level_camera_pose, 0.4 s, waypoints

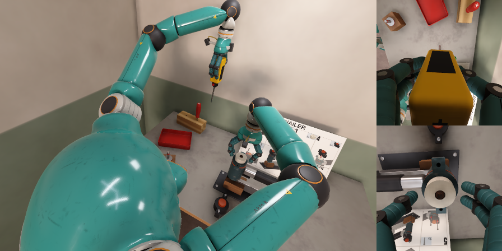R 272 539 521, -1 100 -1, -88 0 48, 63, tips 0 -41 145, 12 40 147, -12 40 147. L 154 291 769, -1 100 0, 56 0 83, 36, tips 0 28 145, 12 -25 147, -12 -25 147. Base. Camera 754, 5 61 79, 100 -8 0
R568635380499600499412500548063t500500500i500500500m500500500 L539573442499600500556500583036t500500500i500500500m500500500 B500500500

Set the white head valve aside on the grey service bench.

R568636380499600499412500548049t500508500i500492500m500492500 L538572442499600501556500583021t500477492i500519494m500519494
